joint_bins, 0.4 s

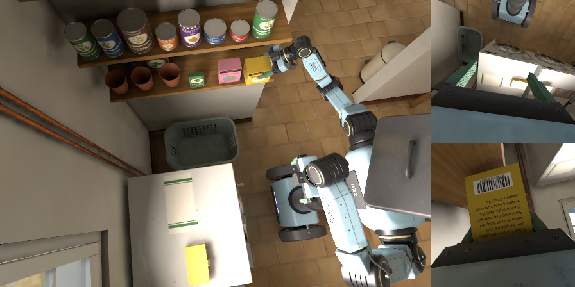R joints -14 48 64 112 74 -87 -16, 337 -603 331, 82 1 -57, -1 100 0, 78. L joints 129 0 -80 67 -56 111 -103, 353 -52 550, 0 0 -100, 0 100 0, 110. Torso joints 381. Camera 639 10 1355, -5 -27 -96, -99 15 1

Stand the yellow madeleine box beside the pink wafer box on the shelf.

128 128 128 112 129 132 113 160 128 128 128 128 128 128 128 255 128
